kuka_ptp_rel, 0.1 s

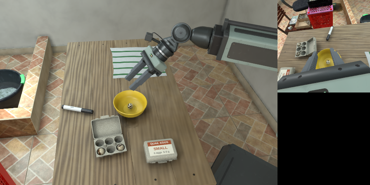R joints -18 12 30 -56 135, 660 310 922, 41 56 -72, 81 -58 0, 45. Torso joints 605. Camera 258 851 1519, 40 -60 -70, -81 -59 4

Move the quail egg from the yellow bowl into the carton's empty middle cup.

SET_torso({t1 -10.0})
